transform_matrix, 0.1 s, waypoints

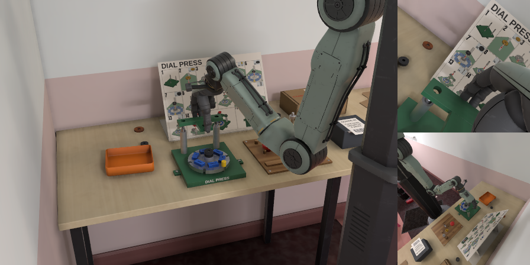R 596 74 929, 0 1 -100, 97 -25 0, 87, tips 19 2 149, 30 108 150, 9 108 150, -14 52 67. Base. Camera -532 768 1588, 76 -45 -47, -52 -85 -1
matrix: 0.252 0.968 0.001 0.596 0.968 -0.252 0.006 0.074 0.007 0.000 -1.000 0.929; gripper: 0.087; thumb: 0.019 0.002 0.149; index: 0.030 0.108 0.150; middle: 0.009 0.108 0.150; ring: -0.014 0.052 0.067
base: 0.000 0.000 0.000

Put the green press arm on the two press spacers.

matrix: 0.261 0.965 0.004 0.596 0.965 -0.261 -0.002 0.074 -0.001 0.004 -1.000 0.922; gripper: 0.073; thumb: 0.020 0.027 0.149; index: 0.030 0.097 0.151; middle: 0.007 0.096 0.148
